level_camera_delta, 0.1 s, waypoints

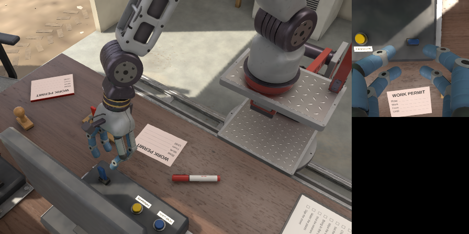R -163 653 446, -20 95 -24, -81 -2 59, 38, tips 18 -28 147, 18 26 147, -18 22 147, -18 -23 146. Camera 802, 0 75 66, 100 0 0

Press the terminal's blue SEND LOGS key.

R538490458500500500487t500508500i500493500m500493500r500505500
